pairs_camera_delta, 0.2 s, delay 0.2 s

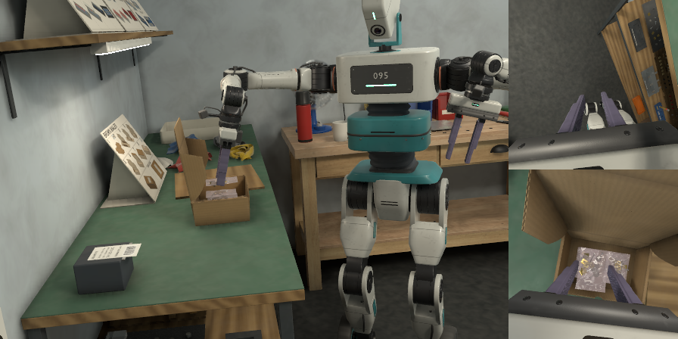R -106 27 1697, -17 96 23, -9 -25 96, 71. L 566 -36 1499, -16 93 32, -95 -23 19, 40. Base. Camera 568, -8 -96 -26

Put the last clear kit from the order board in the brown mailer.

R: position x=-3 y=+8 z=-19 rotation rx=+0.0 ry=+0.8 rz=+0.7 grip=-10 | L: position x=+0 y=+0 z=+0 rotation rx=+0.1 ry=+0.0 rz=+0.1 | base forward=+0 left=+0 turn_left=+0.0
